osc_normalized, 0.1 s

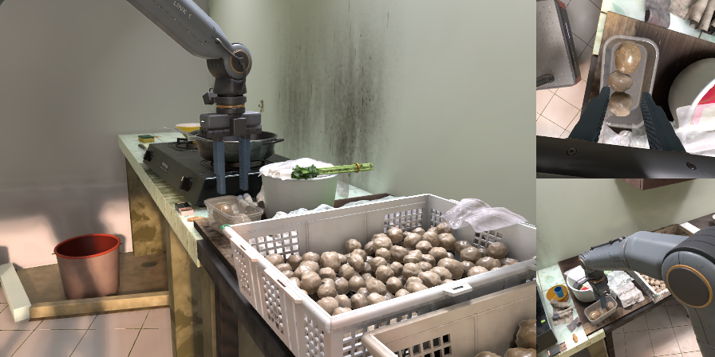R 643 -97 107, 1 0 -100, 97 -26 1, 46. Camera 24 -808 357, 70 68 -24, 70 -72 0

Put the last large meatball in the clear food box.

[-0.063, 0.006, 0.113, 0.000, 0.000, 0.000, -0.25]
